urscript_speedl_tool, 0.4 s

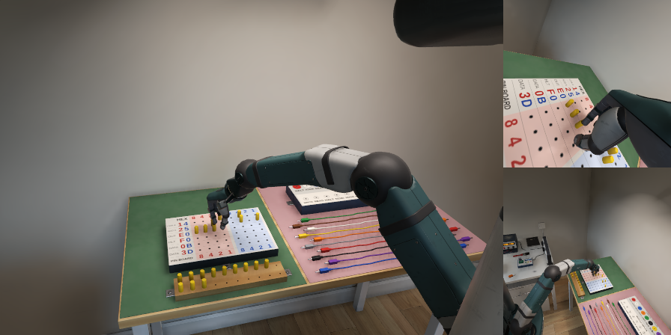R -81 620 853, 0 100 0, -67 -1 74, 11, tips 15 29 124, 15 66 126, 7 44 74. Camera 692, 1 45 89, 100 -3 0

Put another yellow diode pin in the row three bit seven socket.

speedl(in_tool([0.103, -0.093, -0.027, 0.00, 0.00, -0.16]), a=5)
rq_move(228)
set_thumb([0.000, 0.000, 0.000])
set_index([0.000, 0.000, 0.000])
set_middle([0.000, 0.000, 0.000])
